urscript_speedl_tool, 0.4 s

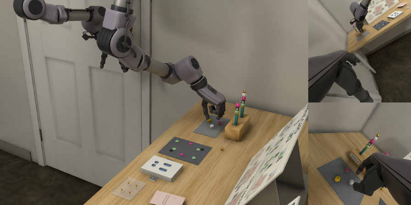R 231 647 1254, 0 100 0, 97 0 -24, 12, tips 15 27 124, 22 65 125, 5 44 74, -11 40 66, -27 37 59. L -177 563 1566, 0 100 0, -94 0 35, 96, tips 15 12 123, 26 -105 124, 5 -106 125, -16 -106 122, -40 -102 103. Base. Camera 699, 0 42 91, 100 -1 0

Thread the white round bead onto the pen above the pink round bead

speedl(in_tool([0.000, 0.000, 0.038, 0.00, 0.00, 0.00]), a=5) # right
rq_move(221) # right
set_thumb([0.000, 0.000, 0.000]) # right
set_index([0.000, 0.000, 0.000]) # right
set_middle([0.000, 0.000, 0.000]) # right
set_ring([0.000, 0.000, 0.000]) # right
set_little([0.000, 0.000, 0.000]) # right
speedl(in_tool([0.000, 0.000, 0.000, 0.00, 0.00, 0.00]), a=5) # left
rq_move(0) # left
set_thumb([0.000, 0.000, 0.000]) # left
set_index([0.000, 0.000, 0.000]) # left
set_middle([0.000, 0.000, 0.000]) # left
set_ring([0.000, 0.000, 0.000]) # left
set_little([0.000, 0.000, 0.000]) # left
set_base([0.000, 0.000, 0.000])
